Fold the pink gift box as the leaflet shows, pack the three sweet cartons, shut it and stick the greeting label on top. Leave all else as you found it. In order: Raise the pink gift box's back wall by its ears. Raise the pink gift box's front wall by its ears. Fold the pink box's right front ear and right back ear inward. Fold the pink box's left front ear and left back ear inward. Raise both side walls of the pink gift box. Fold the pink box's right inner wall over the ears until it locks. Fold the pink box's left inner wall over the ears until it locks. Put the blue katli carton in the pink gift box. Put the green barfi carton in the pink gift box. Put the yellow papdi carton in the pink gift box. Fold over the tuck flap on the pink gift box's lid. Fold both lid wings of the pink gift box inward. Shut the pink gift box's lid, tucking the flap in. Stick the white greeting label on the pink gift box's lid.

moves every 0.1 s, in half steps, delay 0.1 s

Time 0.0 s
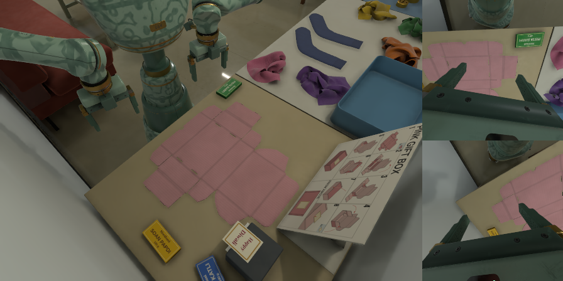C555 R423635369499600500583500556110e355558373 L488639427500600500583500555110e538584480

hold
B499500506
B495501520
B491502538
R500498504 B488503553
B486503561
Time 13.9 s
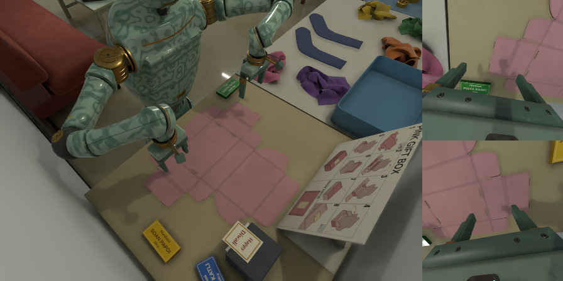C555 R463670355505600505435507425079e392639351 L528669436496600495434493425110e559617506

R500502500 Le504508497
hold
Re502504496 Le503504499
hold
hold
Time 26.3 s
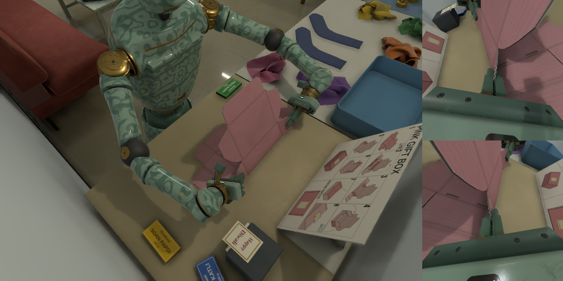C555 R518687351554550568583457465002e430663358 L562687405440550437454542578002e558658502

R500506496543534536500 L504504497529464547500
R502506496542534537500 L502502496531464546500
R500504500537540535500e474534508 L500500496530460539500
R496504503530548534500 L497500496529452532500
R496504505523554531500 L494500499528444524500
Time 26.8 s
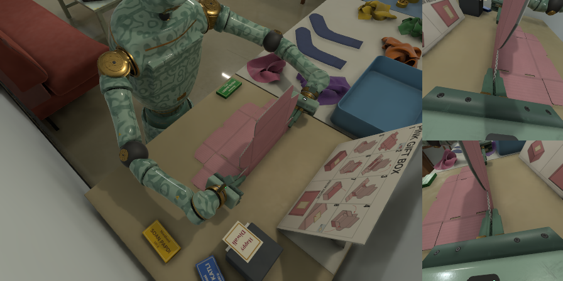C555 R518687350562544565572500431002e427668359 L563688404444543429421500562002e557661506

R494502508518556528500 L491500500529442518500
R496502509511556527500 L488498501527442513500
R496500509508558526500e455528510 L487498500526442510500
R497502512501558525500 L485498499524442505500e512464517
R499502513498558523500 L484498497524444500500e509470495
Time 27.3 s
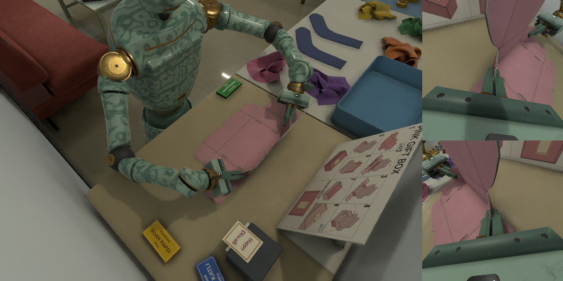C555 R518687352576555534527522406002e413678361 L562687404477554419403478512002e559658520

R500502513494558522500 L483498494523442498500
R502502514492558521500 L485498495523444498500
R503502512493550519500 L486498493520450496500
R504504511495542515500e527478490 L490500493517458497500
R506502511494538513500e524448474 L490500493515462496500
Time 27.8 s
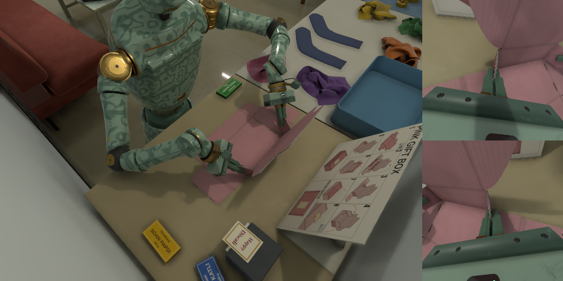C555 R518685355572569491473515405002e413677361 L558686403520568430410484459002e561652513

R504502511495532511500e517408455 L492500494511468496500
R497506501499500497500e477432465 L496502500499500497500
R492508494503464484500e433484486 L502506505485538499500
R488510492504450478500 L504506511478552501500
R490510493501454478500 L504508511478548499500
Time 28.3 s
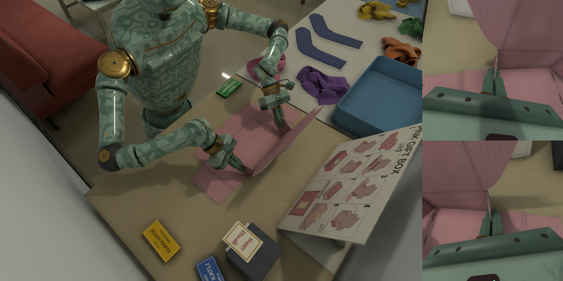C555 R519686356571568483466512407002e410664354 L558686403528568432413488452002e561652510

R493510492500456482500 L503508508482546496500
R493510492499454484500 L503508508485548495500
R495510491497454483500 L504508506485546495500
R495510491497458483500 L505508504486544493500
R498508495499474488500 L504506502489528495500
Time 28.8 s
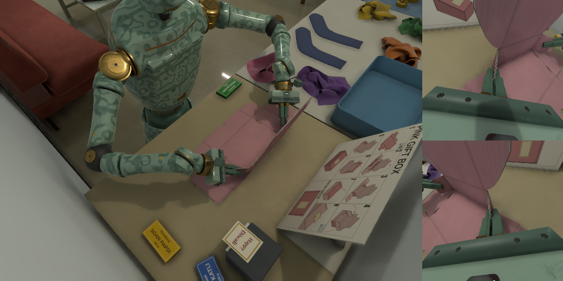C555 R517687354583553517511513402002e400666355 L560687405496553415401486496002e560654524

R499508497500490496528 L503504499496510498528
hold
hold
R500496500
hold
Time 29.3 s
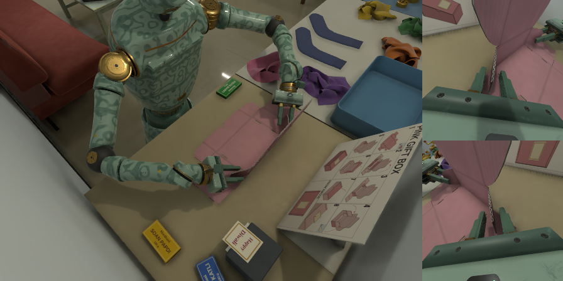C555 R517688353583549526524511404030e401668355 L560688405486549414401489509030e560655525

hold
hold
hold
hold
R461474488503504499500 L505476540499498502500
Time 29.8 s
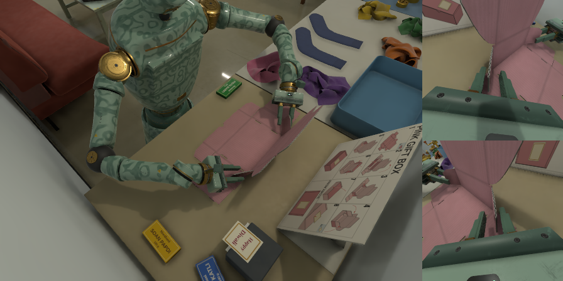C555 R517688353583549526524511404030e401668355 L560687405486549414401489509030e560655525

R425452476502502501509 L512452578499498502509
R412444481487482505500 L508444592506518487500
R423454490470458512510 L499454577518542471509
R442468497456438519500 L491466557526562459500
R452474504448428522506 L485472546531572453507
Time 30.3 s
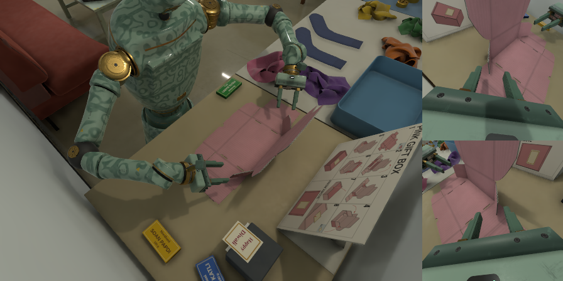C555 R501678349578555531535504406049e390659354 L562678421481555419402497521048e559648537

R455476510445424523500 L482476542532576451500
R455478510445424523507 L483478541530576450507
R457480515446424521500 L478480538527576451500
R461486521447422519506 L470486535527578451506
R467496533448420516500 L460496528522580453500
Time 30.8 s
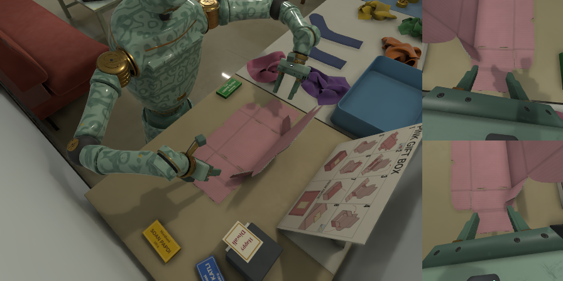C555 R490673351541583537585480452062e400645349 L558673432469583454440521577062e562635529

R474506545455418512504 L451504519518582458504
R483518560460414505500 L437518508512586461500
R490528573466412502504 L428528499510586465504
R493530581466410502500 L418532495507590466500
R493532581468412503503 L419532493506588468500
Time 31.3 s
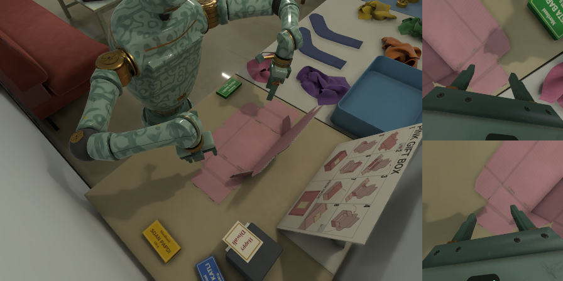C555 R484676364512597520593482531076e407636348 L544676436482597485517518597076e562626516

R495558562475432501500 L438558495505568476500
R496586540485456499500 L460584496502544486504
R499582517496482500500 L481584498501520494500
R500558504 L496560500500504500500
R500528500 L501528503
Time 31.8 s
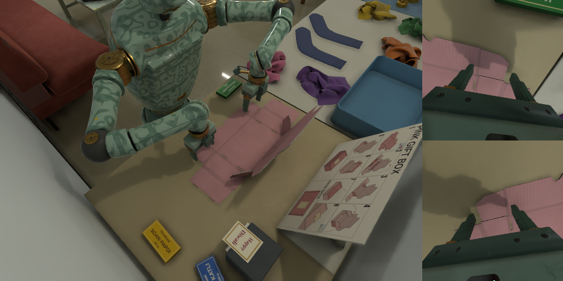C555 R483692377504600505565493576079e413639349 L531692435496600495566507575080e561628504

hold
hold
R506504510 L495504496500498500500
R512504517 L490504493500496500500
R510504516 L487504490
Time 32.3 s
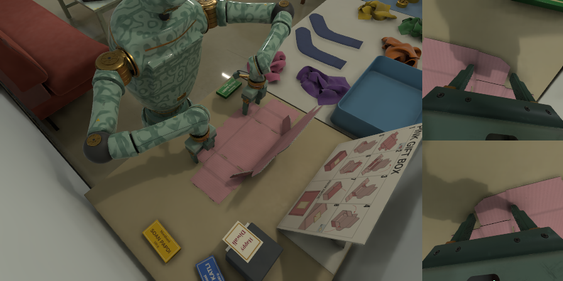C555 R483695378504600504565494576080e414641349 L531695435496600495565506575081e561629503

R506504507504500497500 L488502488
L489502490
R503502504
R505496504500500500500 L493492492499500502500
R505486504497500501500 L491484491501500498500
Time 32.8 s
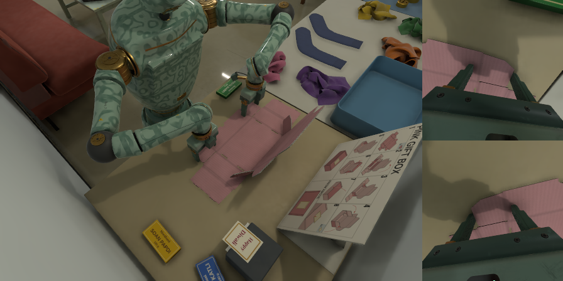C555 R484695379503600504565495576080e416641349 L530695434497600497565504576082e561629501

R506476507497500501500 L491476491
R507470512501500498500 L489470490
R513460519506500496500 L485458484496500505500
R519448525510498494500 L480448477492500507500
R528442535513498491497 L471442467488500512500
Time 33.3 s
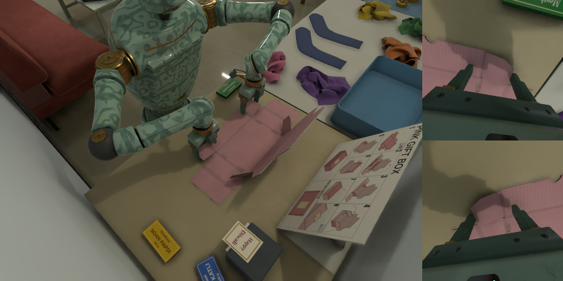C555 R485689380501600501565498576082e419637349 L529689432499600499565502576082e560625498

R529450536515500487500 L471450467485500513500
R509486513515500483500 L492484489480498510500
R484520483512502475500 L516520518474498508500
R472536469513504468500 L527534532468496507497
R473534472513506464493 L523532531463494504500
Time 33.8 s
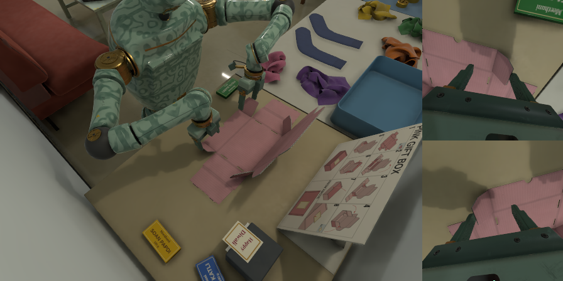C555 R487682382513599510564484575080e415637349 L526682430492599485564516575081e561625504

R475522477512508461500 L519522529461492504494
R474510479509510462492 L518512528462492502488
R483502485506506474500 L512504521473494501500
hold
R499500497
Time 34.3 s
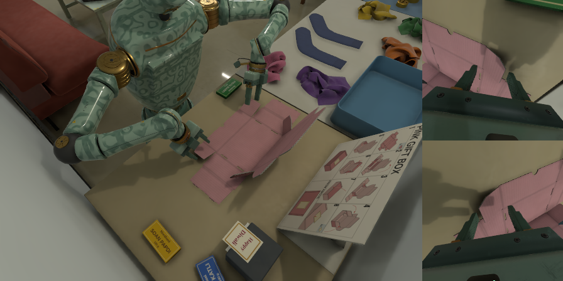C555 R481687377542589516559460570066e389645351 L531687437492589456559540570066e562636529

R500500500500502500500
hold
hold
R499512497497510479500 L503512499478490494500
R498518499495518460493 L502518496461482488492
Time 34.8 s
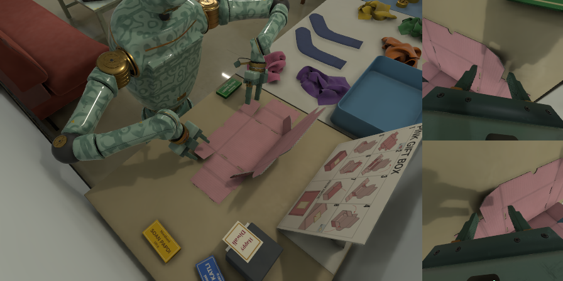C555 R481687376543589516560459569066e388645351 L531687437491589455559541569066e562637529

R503494517492518461500 L486494491463482485500
R515470529489514473492 L474468479476488484493
R525488527489508490500 L476486471493494488500
R527516522492502503471 L481516469504498491470
R519520511495500506500 L491522481506500496500
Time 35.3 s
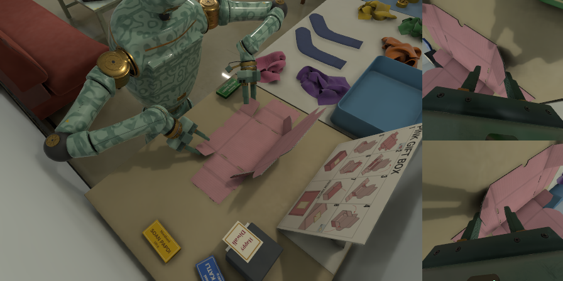C555 R484686380565576502557450566051e381648353 L528686433507576436557550566051e562642530

R507508503
L497500501
R499500502500500500478 L497500501500500500478
hold
R499500502
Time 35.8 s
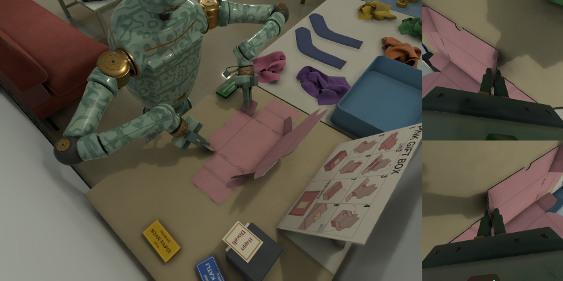C555 R487689382563578500558453567002e386650352 L527689430509578438557547567002e562642525

hold
hold
hold
R503496495522500515500 L505494498511500523500
R508490488546502528500 L513490495522498548500
R509490485557504534500 L516490494524496562500
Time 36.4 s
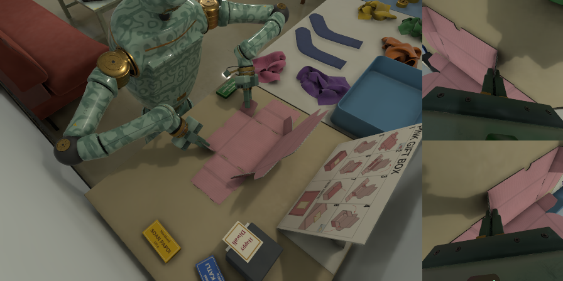C555 R487689381560580504559452564002e387649352 L527688430505580440555548568002e562642525

R509492486558508532500 L516492494519492562500
R506496487558512527500 L515496496518486561500
R506498487559518525500 L515498496516482560500
R506500487559522525500 L514502498516478560500
R505502489557524525500 L514504498515474558500
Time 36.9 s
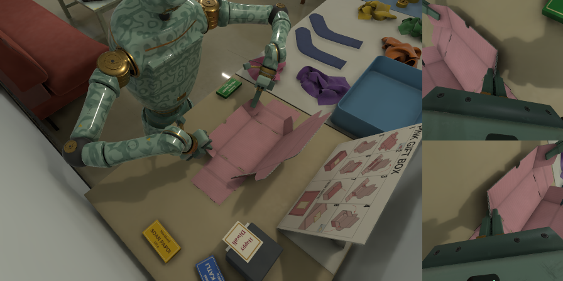C555 R489686378542579544576443530002e394650351 L531686429462579452518557580002e562644527

R502504490555530524500 L512506499515470558500
R502506492551532524500 L509506500515468553500
R502506492550534526500 L506508501517464552500
R501506494547536527500 L506508501519462549500
R500506496544538528500 L506508501522462548500e493514519
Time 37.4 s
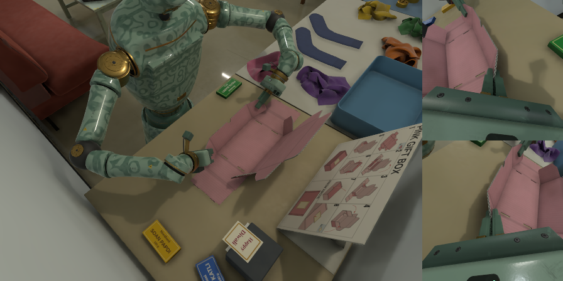C555 R490686375543560567588457481002e395656352 L535686428440559447468543584002e560652530

R500506496543540531500 L504508502524460547500
R501506498541540535500 L502508501528460544500
R501506498539540538500 L502506501531460541500
R501506498536538541500 L502506501534462540500
R502506501533536542500 L500506500539462540500
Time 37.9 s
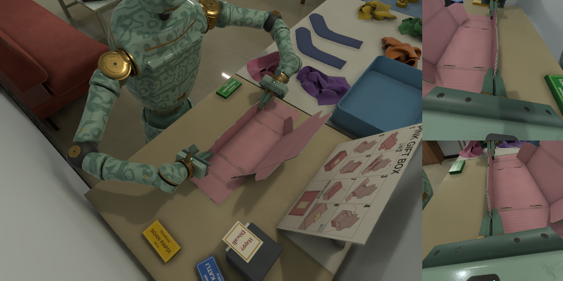C555 R490687373554547569580496440002e391658353 L536687428440547436429504570002e559655535

R502504501531538546500 L501506498542464537500
R502504501530538549500 L501504498545464537500
R504504502524536551500 L499504497547464531500
R504504502521536554500 L499504497549462527500
R505504503518536555500 L500502496552464525500e512460475
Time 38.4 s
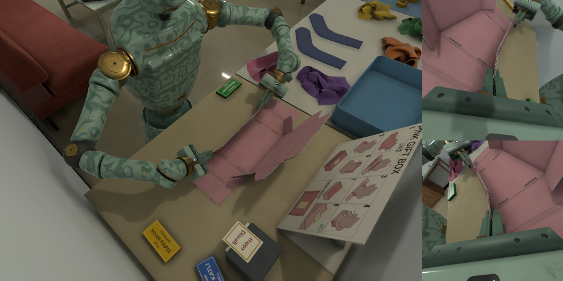C555 R492687373557553563548541423002e390656353 L537687427446552434416459537002e559651535

R505502503515534558500 L498502495555468524500
R508504502512530559500 L499504493556470522500
R511504501511526561500 L500504491557474520500
R511504501510524562500 L501504489559478519500
R513506500509520560500 L501504487558482518500
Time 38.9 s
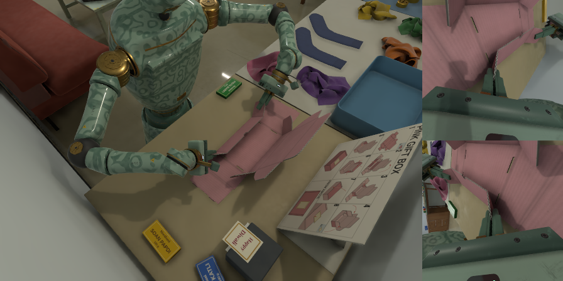C555 R494687373543571557498563423002e399651350 L537686425451570449424437486002e562642525

R509504500504512537500 L502504492537488511500
R504504502502504514500 L499504497514496504500
hold
hold
R494504504498492481500 L495504506480510495500
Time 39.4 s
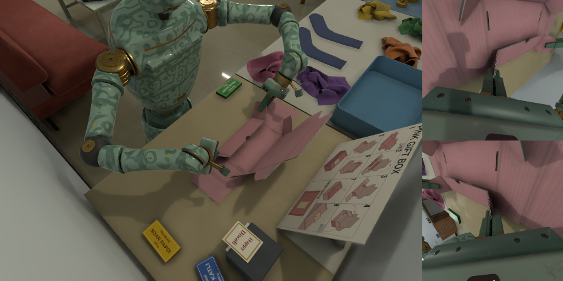C555 R495687372529578555474562426002e408647349 L538686423449578463431438463002e563638516

R489504504494484457500 L495504511458518487500
R487504505491478445500 L493504514449524482500
R487504505489476444500 L492504512448524480500
R488504503486472445500 L492506512448528478500
R489506504485470447500 L493506510448530478500
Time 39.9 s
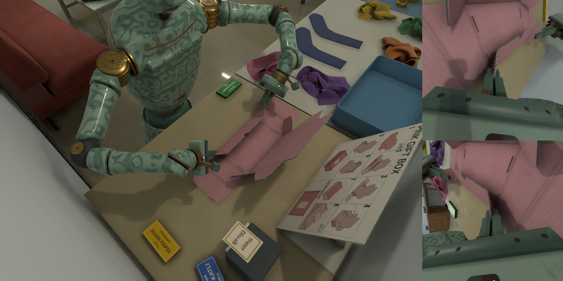C555 R493687373547567557507562422002e396652351 L538686425450567445421438495002e562644528

R492506503484468448500 L494506508452534475500
R492506503481468451500 L494506508455534474500
R492506503478466452500 L495506506456536471500
R493506506474466452500 L495506506458536467500
R493506506469468452500 L493506506458532463500e495512511
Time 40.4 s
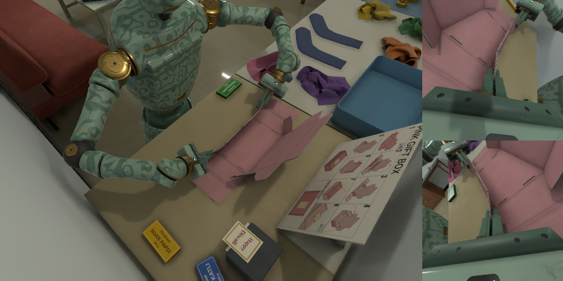C555 R491687373557551564554536424002e389657353 L537687427444551434417464542002e559652535

R492506507465470453500 L492506507461530457500
R492506507463470456500 L492506507461530455500
R495506506461468460500 L493506506466532455500
R497504505460464463500 L494506504471536453500
R500504504461460470500 L496504500477542456500
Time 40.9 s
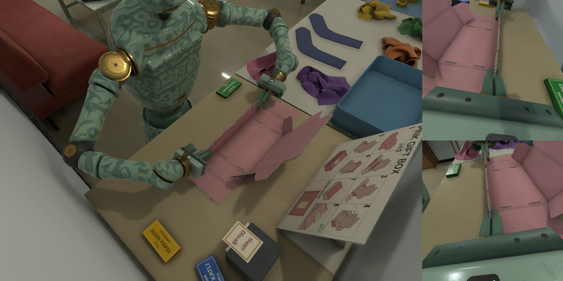C555 R489687374558547566579488439002e387659354 L535687429443547432428512569002e558655538

R505502503464452483500 L498502495489550462500
R510500502469446496500 L501500489502556468500
R513500501471442506500 L500500487509558471500
R514500502472442509500 L501500485512556475500
R516500503474442512500 L499500484516556476500
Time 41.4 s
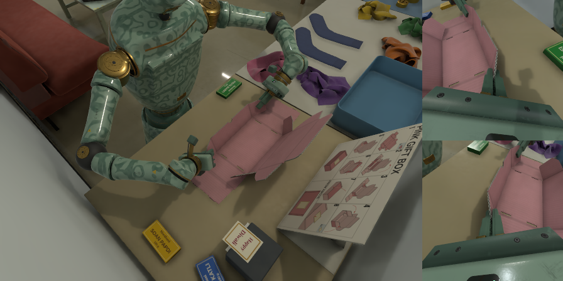C555 R490686375533560573593466486002e402656351 L535686428433560457473534590002e561651523

R518502504476444513500 L497502483517556479500
R520502505477444516500 L496502480518556480500
R517504506478448514500 L495504482518554480500
R512506503486470507500 L497504488510532487500
R506508501494494499500 L498506495501508494500
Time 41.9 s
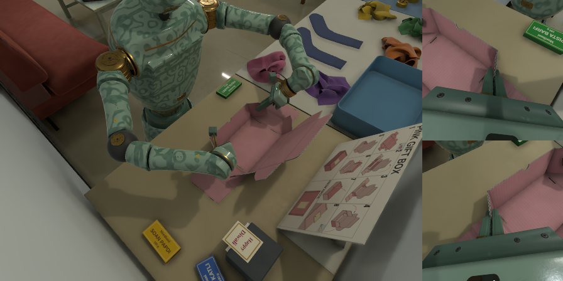C555 R494685375486574566590481540002e431643353 L535684424434575504527519594002e559638493

R498510499503518493500 L501508503492480503500
R493510497510538487500 L503510508487462509500
R491512496516548485500 L504512511482452514500
R491512496518550486500 L504512511483450516500e514546602
R490512498518550491500 L502512510485450517500
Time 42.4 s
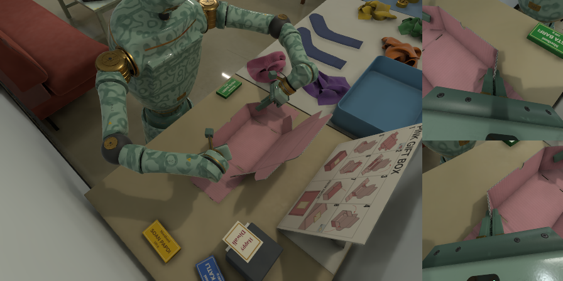C555 R493685375503571571594474522002e421648351 L535685425431571487508525596002e561643504

R492512498517546492500 L500512509488454516500
R495510502511528494500 L500510504493472510500
R499508502504510497528 L497508501496490503528
L499506497
hold
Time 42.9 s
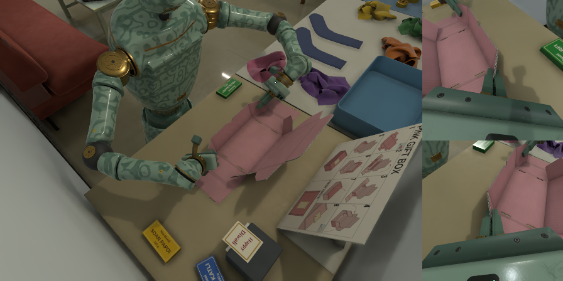C555 R491686374530560574594468488002e405657351 L536686427432561460474531591004e562650521

hold
hold
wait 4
R497498501
hold
hold
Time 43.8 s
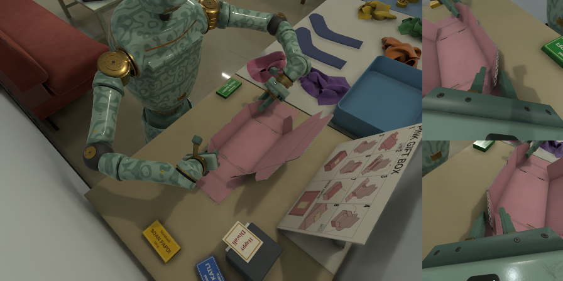C555 R491687374529561574594468489030e405657351 L535686427432561460475532591030e561650521

hold
R484472464502500501500 L527474522499500502500
R471448431505502503509 L556450540502496505509
R474454424510522507500 L572456536507482508500
R489482439514544513519e462488500 L567486518518466509528
R503512457516560517500 L555518495527452508500
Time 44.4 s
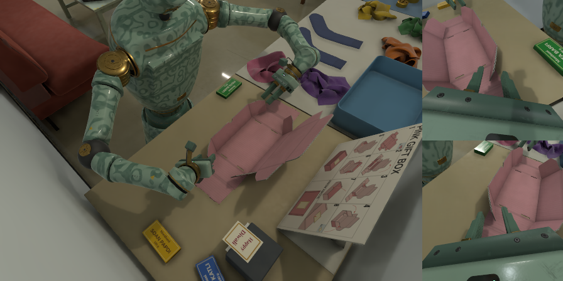C555 R487679364533559574594471482039e403652350 L545679432432560457469529590039e562647526

R512526470518570517519 L545540479532442508523
R514532476518572517500 L541552473534438507500
R516530476518572517519 L540552472534438507522
R524536487517564515500 L520550481521462503500
R533540500514554513514 L501550489
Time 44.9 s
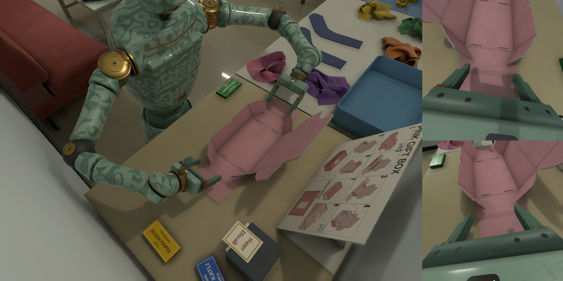C555 R490685355562557554569492428096e389655353 L558689428452569447427502569103e562647526

R524528505507532508500 L494534495
R514510504502512501500 L496518498
R522506501500504500500
R539506503
R545502503500486500500
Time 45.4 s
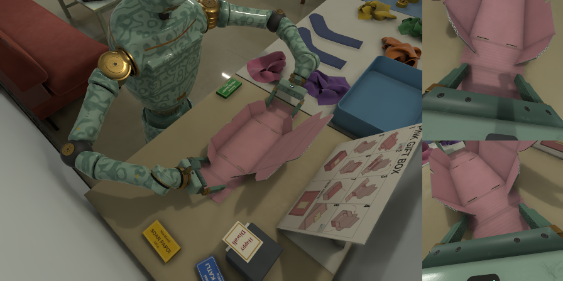C555 R496691355571557540549500413110e388657354 L558693427454570446423499564103e561649525

R539500505500468500500
R533500520500450500500
R529498538497442501494
R521496545489462510500
R513494544477490520491
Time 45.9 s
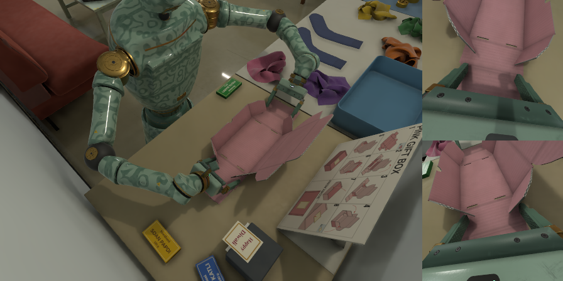C555 R505691359555558560573500432105e407659352 L558693427454570446423499564103e561649526

R515496543471504524500
R528498544470504526500
R538504547468500527500
R540508546468500527507
R536508541471500524500
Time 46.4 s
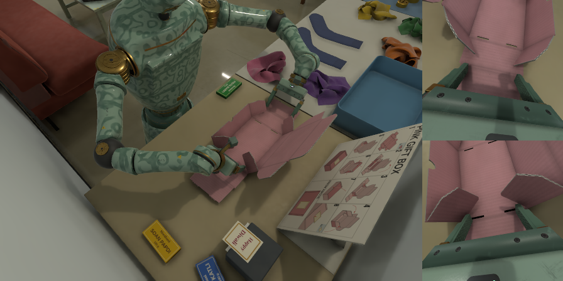C555 R510691370538581545576500435096e418651351 L558693427454570446423499564103e561649525

R528508531478500518510
R515506516489500510500
R506504507496500505500
hold
hold
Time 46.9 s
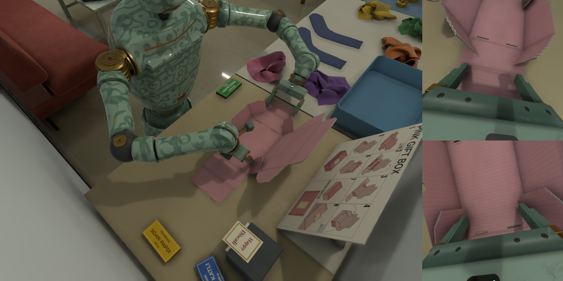C555 R516693376526591531576500435110e430646353 L558693427454570446423499564103e561649525

hold
R478494472
R453488445500500500490
R441490428496500503494
R445502434496500505500
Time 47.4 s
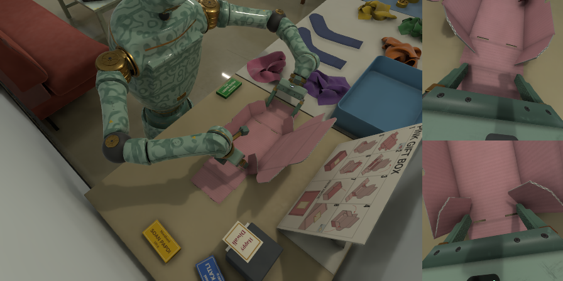C555 R510691369526592531576500435101e425645351 L558693427454570446423499564103e561649525

R463522456499500502500
R483538479504500497500 L495516497499498497500
R496530494504500497500 L492508498492482503500
R499518497 L487498500483462508504
L486488502478450509500e483508583
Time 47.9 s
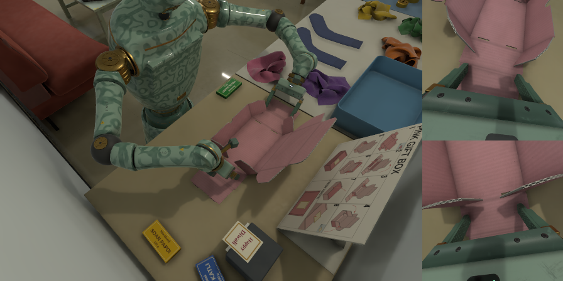C555 R503694362527591532576500435104e417646350 L557693427457567440418499558104e561650528

L486478502478450509503
L491484481486468507500
R499518497 L500498458495490502500
L506506450500514500500
L503504457501534498500
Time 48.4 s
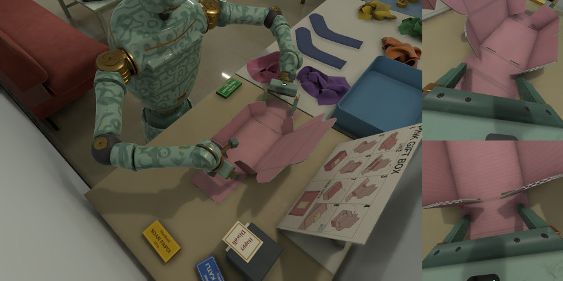C555 R503694362527591532576500435104e417646350 L555691422472557423406500534110e559652537

L487500463501552498500
L467498467503558499494
L457494473512536493500
L457496478522510482492
L459498474527498475500
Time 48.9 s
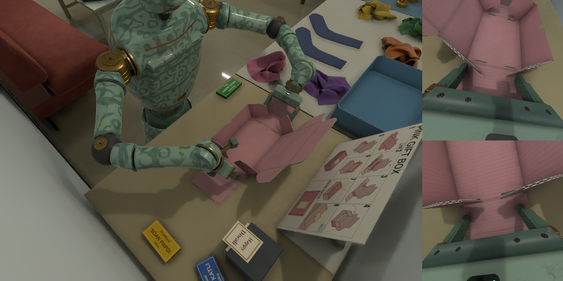C555 R503694362527591532576500435104e417646350 L549691414449563441425500566096e561653518

L462500464530498474500
L460504454532498473500
L460508453532500473507
L467510458529500476500
L476508467523498480507
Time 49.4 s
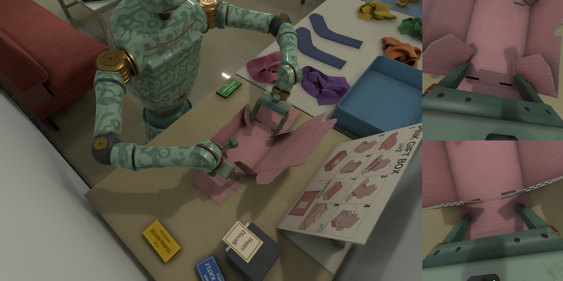C555 R503694362527591532576500435104e417646350 L540691405467586462424500565103e561641501

L487506481512498488500
L494502493504500495500
hold
L501502498
hold
